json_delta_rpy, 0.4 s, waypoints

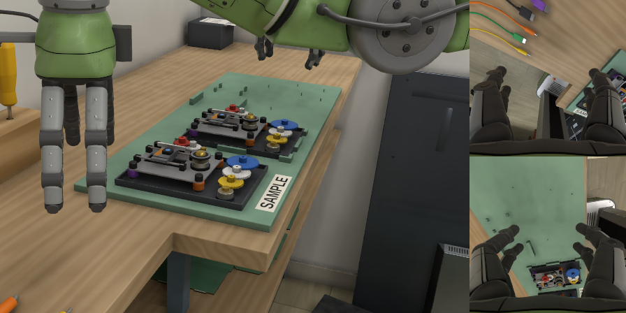R 431 -287 113, 1 0 -100, -99 13 -1, 90, tips 18 -53 147, 18 53 147, -18 53 147, -18 -52 147. L 434 403 143, 0 0 -100, 51 -86 0, 126, tips 18 74 147, 18 -74 147, -18 -74 147, -18 74 147. Base. Camera 120 814 374, 32 -86 -40, -92 -38 6

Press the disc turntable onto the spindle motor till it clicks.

{"done": true}
